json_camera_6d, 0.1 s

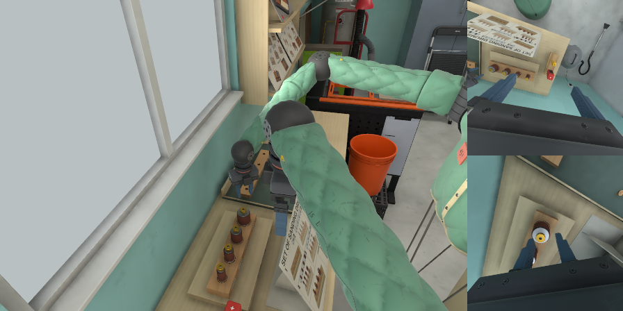R 46 154 1218, 6 81 59, 94 -24 23, 41. L 111 115 637, 7 81 59, -26 58 -77, 110. Base. Camera 1058, -6 -80 -59
{"right": {"position": [0.046, 0.154, 1.218], "rotation": [-0.323, -0.544, 0.775, 0.945, -0.238, 0.227], "gripper": 0.041}, "left": {"position": [0.111, 0.115, 0.637], "rotation": [0.964, 0.101, -0.247, -0.258, 0.584, -0.769], "gripper": 0.110}, "base": [0.000, 0.000, 0.000]}

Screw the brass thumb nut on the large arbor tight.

{"right": {"position": [0.053, 0.119, 1.218], "rotation": [-0.323, -0.543, 0.775, 0.944, -0.239, 0.226], "gripper": 0.041}, "left": {"position": [0.111, 0.115, 0.637], "rotation": [0.964, 0.101, -0.247, -0.258, 0.584, -0.769], "gripper": 0.110}, "base": [0.000, 0.000, 0.000]}
